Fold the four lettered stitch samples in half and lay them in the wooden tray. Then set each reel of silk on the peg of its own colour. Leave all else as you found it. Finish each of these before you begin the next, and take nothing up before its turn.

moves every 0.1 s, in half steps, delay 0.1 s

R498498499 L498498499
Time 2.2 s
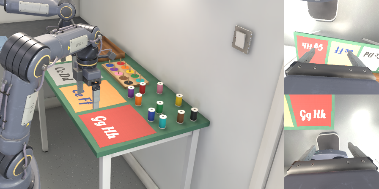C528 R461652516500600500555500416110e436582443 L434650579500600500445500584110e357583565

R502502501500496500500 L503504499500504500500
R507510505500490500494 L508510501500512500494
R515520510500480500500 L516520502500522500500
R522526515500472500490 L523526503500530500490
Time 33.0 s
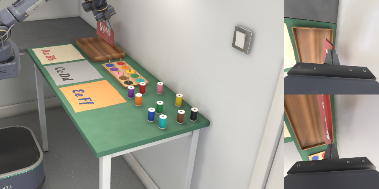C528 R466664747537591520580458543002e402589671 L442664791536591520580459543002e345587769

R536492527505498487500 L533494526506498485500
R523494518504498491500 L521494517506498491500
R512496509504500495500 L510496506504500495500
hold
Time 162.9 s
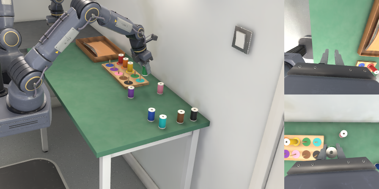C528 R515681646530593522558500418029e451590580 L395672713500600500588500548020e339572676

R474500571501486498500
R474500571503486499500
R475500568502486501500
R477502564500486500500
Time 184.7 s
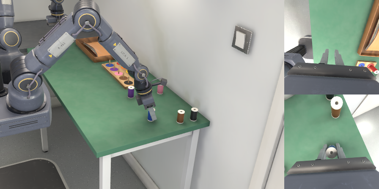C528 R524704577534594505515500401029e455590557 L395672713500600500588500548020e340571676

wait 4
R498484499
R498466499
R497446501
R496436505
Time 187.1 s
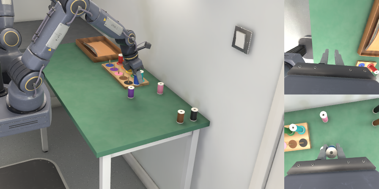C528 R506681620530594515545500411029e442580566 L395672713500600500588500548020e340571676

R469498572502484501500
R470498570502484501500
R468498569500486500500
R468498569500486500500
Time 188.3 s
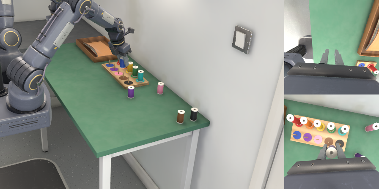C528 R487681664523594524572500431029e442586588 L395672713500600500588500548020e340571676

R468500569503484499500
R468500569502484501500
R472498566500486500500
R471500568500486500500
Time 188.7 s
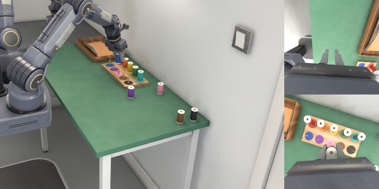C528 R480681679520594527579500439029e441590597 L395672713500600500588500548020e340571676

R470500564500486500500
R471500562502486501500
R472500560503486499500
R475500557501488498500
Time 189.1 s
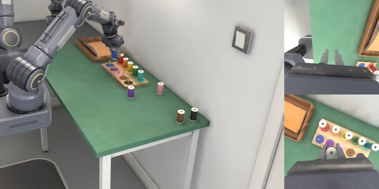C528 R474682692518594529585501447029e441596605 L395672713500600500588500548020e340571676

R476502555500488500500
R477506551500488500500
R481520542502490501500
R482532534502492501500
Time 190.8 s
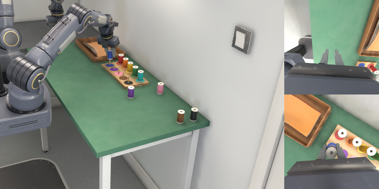C528 R467690709515594531591500458029e438610618 L395672713500600500588500548020e340571676

hold
R497502497
R497504497
R497506497
R499508497
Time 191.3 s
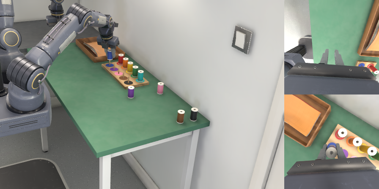C528 R467690708515594531591500458029e438610618 L395672713500600500588500548020e340571676

R500510496
R500512496
R499514497
R499518497
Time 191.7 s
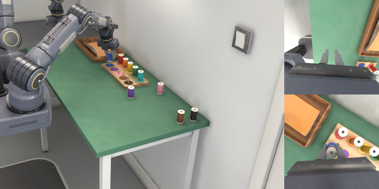C528 R467693708515594531591500458029e439610619 L395672713500600500588500548020e340571676

R501520498e509516506
R499520497e509516504
R499518497
R499512497
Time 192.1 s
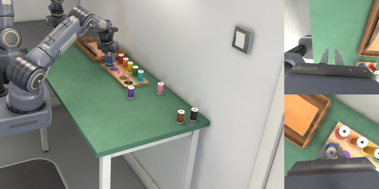C528 R467697708514594531591500458029e440613619 L395672713500600500588500548020e339572676

R501508498
R499506497
R499504497
hold
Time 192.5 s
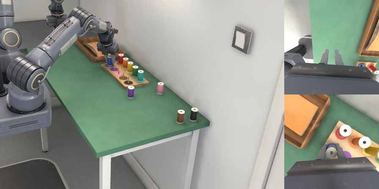C528 R467700708515594531591500458029e440614620 L395672713500600500588500548020e339572675

hold
hold
R499498497500500500512
hold
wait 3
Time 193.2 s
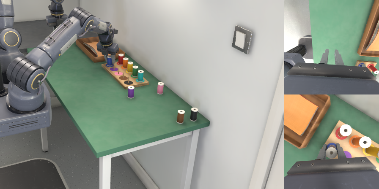C528 R467700708515594531591500458038e440614620 L395672713500600500588500548020e339572675

hold
R500492496
R500482496
R498466493
R495450491
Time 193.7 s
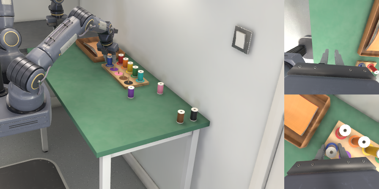C528 R467698708515594531591500458041e440613619 L395672713500600500588500548020e339572675

R496440490
R496436490
R495448491
R495472496
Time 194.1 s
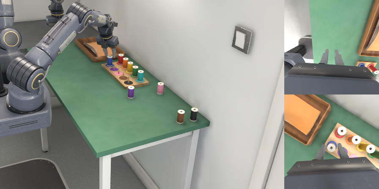C528 R466688706515594531591500458041e439607616 L395672713500600500588500548020e339572675

hold
R501498498
hold
R503496486500502500500
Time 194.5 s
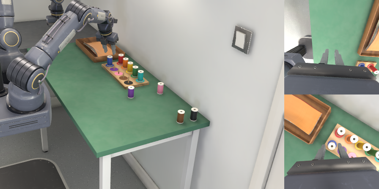C528 R466684706515594531591500458041e438605615 L395672713500600500588500548020e339572676

R510494470500506500500
R519492447500512500505
R528490425500516500500
R531488411500518500507
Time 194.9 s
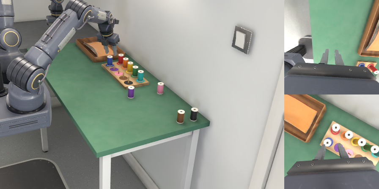C528 R469683699516594530588500453041e439602612 L395672713500600500588500548020e339572675

R533488406500520500500
R532492407500520500504
R534494410500518500500
R534496408500518500500
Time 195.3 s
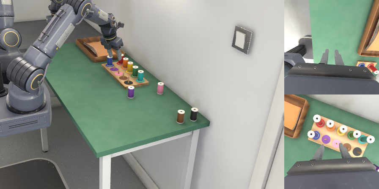C528 R476682681520594528581500441050e440592600 L395672713500600500588500548020e339572676

R533496406500518500500
R533496406499518502500
R532498407499518502500
R532502407500520500500
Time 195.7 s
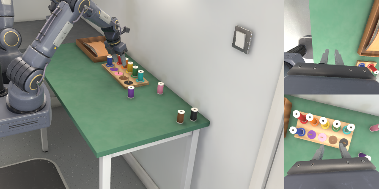C528 R483681662523594526573501432050e440585589 L395672713500600500588500548020e340572676

R534504404498520499500
R533504406498518499500
R532506407500516500500
R532510409500514500500
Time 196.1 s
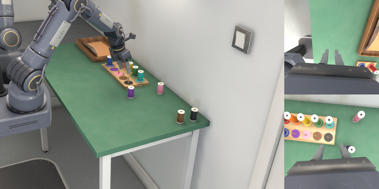C528 R490682644526594522563500423050e440581579 L395672713500600500588500548020e340572676

R532516407500514500500
R528530423500512500500
R521550446
R514564475
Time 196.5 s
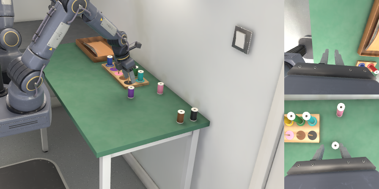C528 R497687627528594520556501417050e441580571 L395672713500600500588500548020e340572676

R512572492
R509562504
R510552506
R507532505
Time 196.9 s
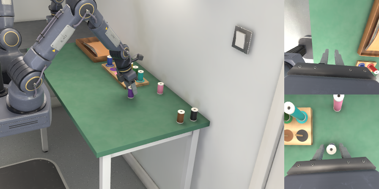C528 R499701626528594520556501417050e448586576 L395672713500600500588500548020e340572676

R504516501500502500500
R500502500
hold
hold
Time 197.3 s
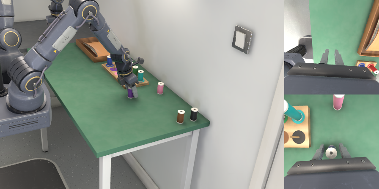C528 R500704626528594519555500417050e450588579 L395672713500600500588500548020e339572676

hold
hold
R498498499
hold
hold
hold
R498498499500500500473
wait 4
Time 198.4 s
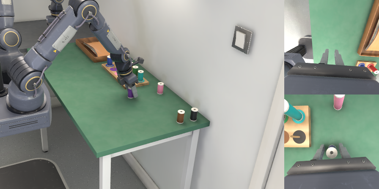C528 R500704627528594519555500417041e449588579 L395672713500600500588500548020e339572676

hold
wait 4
R501484498
R500468500
R497448501
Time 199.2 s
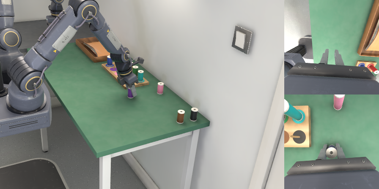C528 R500703627528594519555500417028e449588578 L395672713500600500588500548020e339572676

R497436503
R493430512500496500500
R490432526500494500500
R485448539500492500500
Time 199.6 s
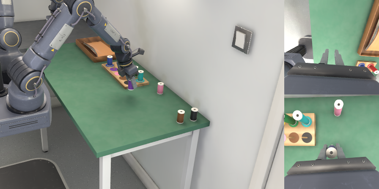C528 R500691628528594520556501417028e445583573 L395672713500600500588500548020e339572676

R483462549500490500500e495496507
R478478556500488500500e502504516
R476486559500488500500
R475490563500488500500
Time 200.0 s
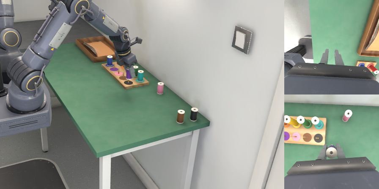C528 R496683637527594521561500421028e443581574 L395672713500600500588500548020e340571676

R473490569500486500500
R474494571501486498500
R472496571501486498500
R473496569502486501500
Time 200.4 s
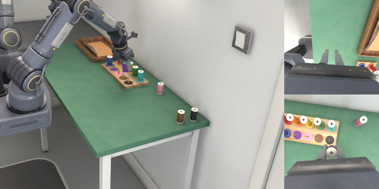C528 R491681651525594523568500427028e443584581 L395672713500600500588500548020e340571676

R473496569502486501500
R475498568500486500500
R475500570501486498500
R473500569500486500500
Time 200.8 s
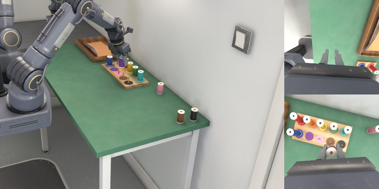C528 R486681666522594526575500434028e443587589 L395672713500600500588500548020e340571676

R473500569502486501500
R473500567502486501500
R474502565501486498500
R476504559500488500500
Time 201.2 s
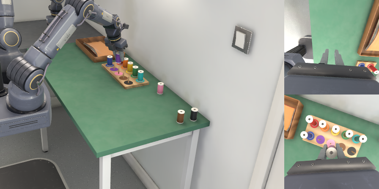C528 R480682680519594528581501442028e443592598 L395672713500600500588500548020e340571676

R478508556500488500500
R483520543502490501500
R487532533
R491534522501496498500
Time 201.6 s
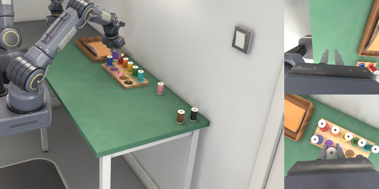C528 R476684692517594529586500449028e442598606 L395672713500600500588500548020e340571676

R494524515501496498500
R495512507
hold
hold
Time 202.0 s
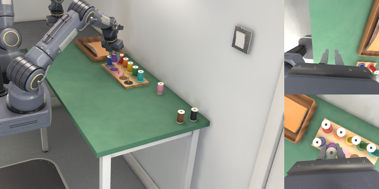C528 R474690696517594530587500451028e442602610 L395672713500600500588500548020e340571676

hold
hold
hold
R501498496
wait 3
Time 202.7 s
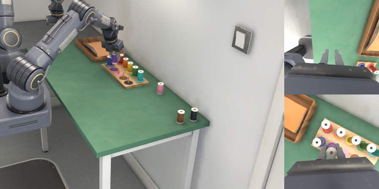C528 R475690696517594530587500451028e443602610 L395672713500600500588500548020e340571676

R497500497
R497502497
R497504497
R497506497
R499508497
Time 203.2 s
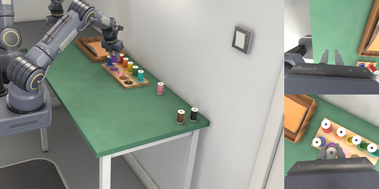C528 R474690696517594530587500451028e442602610 L395672713500600500588500548020e340571676

R499510497
R499514497
R499516497
R499518497
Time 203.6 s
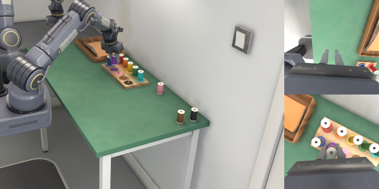C528 R474693695517594530587500451028e443603610 L395672713500600500588500548020e340571676

R499520497
R499520497
R499518497
R501512498
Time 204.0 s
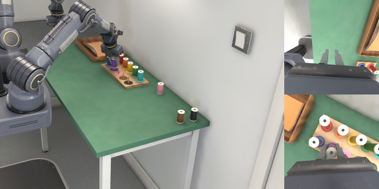C528 R474697695517594530587500451028e443605612 L395672713500600500588500548020e340571676

R501508498
R499506497
R499504497
hold
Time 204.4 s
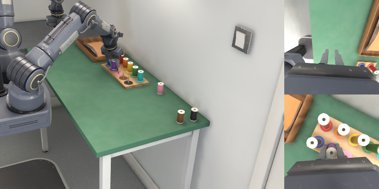C528 R474700695517594530587500451028e443606612 L395672713500600500588500548020e340571676

hold
hold
R499498497500500500513
hold
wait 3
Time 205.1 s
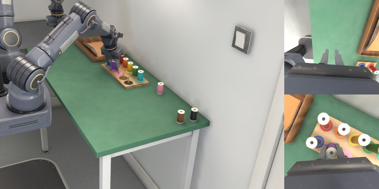C528 R474700695517594530587500451028e443606612 L395672713500600500588500548020e340571676

hold
R499492497
R498482495
R496466494
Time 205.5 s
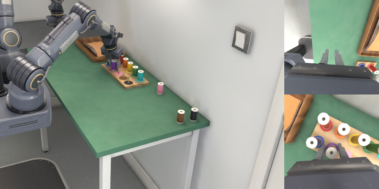C528 R474700695517594530587500451041e443606612 L395672713500600500588500548020e340571676

R495450491
R495440491
R494436489
R495450491
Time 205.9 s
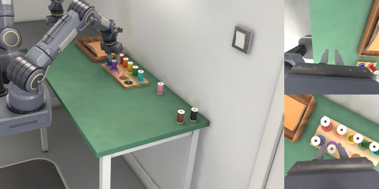C528 R473691694517594530587500451041e442601609 L395672713500600500588500548020e340571676

R498472495
hold
hold
hold
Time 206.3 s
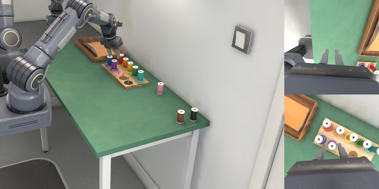C528 R473684693517594530587500451041e441598607 L395672713500600500588500548020e340571676

R516496483500504500500
R532492468500510500505
R553488448503516499500
R564486437503518499508
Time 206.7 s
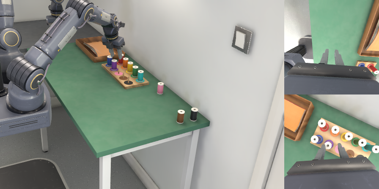C528 R477684690518594529585500447041e442598605 L395672713500600500588500548020e340571676

R573488430503520499500
R576490429501520496509
R574492428501520496500
R571492429501520498500
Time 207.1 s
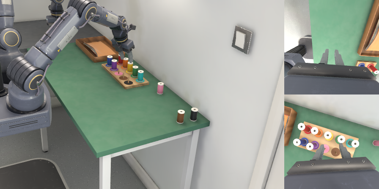C528 R492682676524593528577500436050e446594597 L395672713500600500588500548020e340571676

R574496428503520499500
R574498428503520499500
R574500426501520496500e525504465
R573502430501520496500
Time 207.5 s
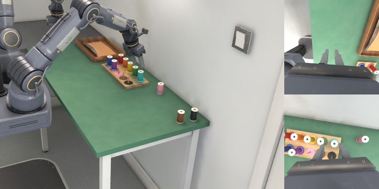C528 R508681662528592526567500426050e449593590 L395672713500600500588500548020e340571676

R574506428501520498500
R576508429503520499500
R570512431503516499500
R570520433501514498500
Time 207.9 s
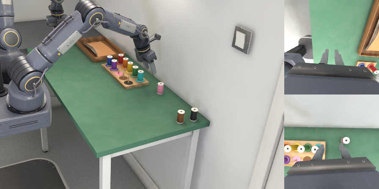C528 R523683648533592523556500417050e454595584 L395672713500600500588500548020e339572676

R559538450501510498500
R544558470
R527570491
R519570501
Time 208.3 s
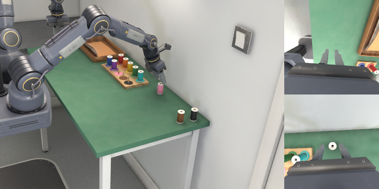C528 R534692639535591521551500414050e461601581 L395672713500600500588500548020e339572676

R510560506
R505542504
R502524501
hold
